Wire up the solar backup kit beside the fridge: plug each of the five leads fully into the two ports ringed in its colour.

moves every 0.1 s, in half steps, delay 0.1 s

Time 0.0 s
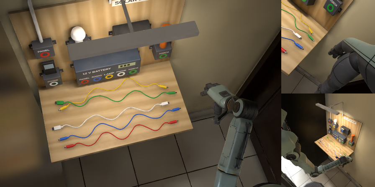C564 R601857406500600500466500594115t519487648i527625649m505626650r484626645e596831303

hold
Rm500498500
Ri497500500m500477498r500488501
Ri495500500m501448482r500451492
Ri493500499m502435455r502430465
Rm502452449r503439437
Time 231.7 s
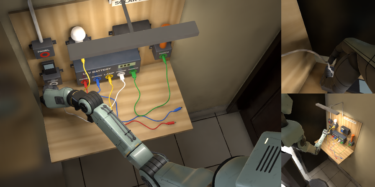C564 R439853418480565573404501472007t522538629i524575631m508552589r487548580e538815326

Rt500501500i500498499
Rt500504500i500494499
hold
Rt500504500
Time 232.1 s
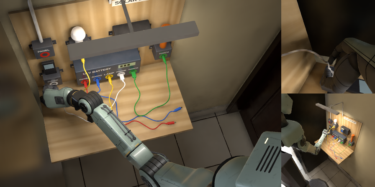C564 R439853418480565573404501472003t522540629i524572630m508552589r487548580e538815326

Ri500498500
Rt500503500
Rt500501499i500497499
Rt501508495i502490495m500500497r500501497
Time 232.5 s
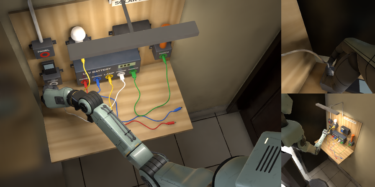C564 R439853418480565573404501472000t522543629i524569630m508552589r487548580e538815326

Rt500499500i500499500m500500501r500501500
R498500504t500500501i500502501m500500501r500500501
R497500508t500501500i500500501
R497500510t501508497i502492497m500500498r500500498
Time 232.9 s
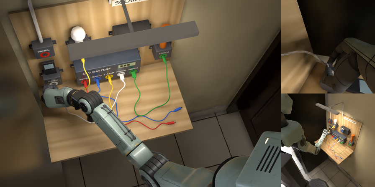C564 R439853418480565573404501472000t522543628i525568630m508552590r487549580e538815326

R497500512t500506497i501493497m500500497r500500497
R497498514t500507498i501493497m500500496r500500496
R495498516t500507497m500500497r500500497
R493498521t500508497i501493497m500500497
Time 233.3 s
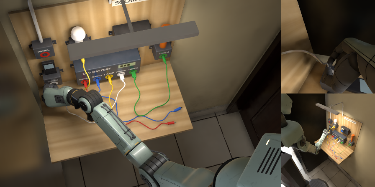C564 R439853419480565573404502472000t523544628i525566630m508552586r487548576e538814327

R492498525t500509497r500501498
R492498527i501492496
R494500528
Rt499510496i501491496m500500499
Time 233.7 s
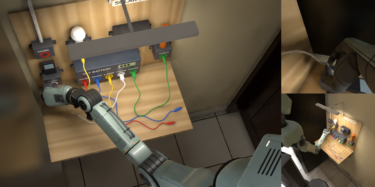C564 R438853419480565573404502472000t524544627i525566629m508552584r487549574e537813328

hold
R496500528t500512496i502490496m500500499r500500499
hold
Rt500513495i502489495m500500499
R497500514
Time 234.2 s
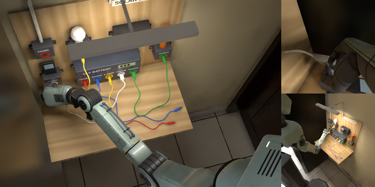C564 R438853420480565573404502472000t525544627i526566629m508552583r487549573e537813328

R498502504i501488495r500500499
R498502504t499509496i501492496m500500501r500500501
Rt499501499i500501499m500500503r500499504
Rt498496501i499506501m500501505r500499507
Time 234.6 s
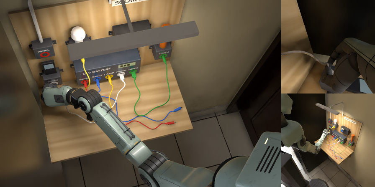C564 R438853419480565573404501472000t524544627i525566630m508552582r487549573e537814327

R498500506t498495501i499508501
R496500504t498494502i499507502m500500503
R498500504t498494502m500500502
Rt498494503i500501500m500500502
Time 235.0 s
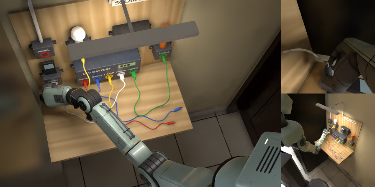C564 R438853419480565573404501472003t524542627i524574631m508553587r487548580e537814327

Rt497494503i500499500m500500502
R502500504
R502500502t497492503i500502500
R504498498t497490503i499504500
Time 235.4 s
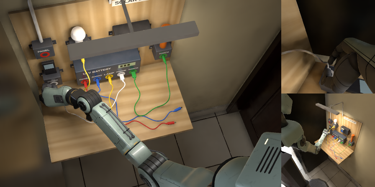C564 R438853419480565573404501472008t521536629i524574631m508552590r487548580e537814327

R503494492t500496500
R503482488t501501499
R503470488
R505470486t501502499
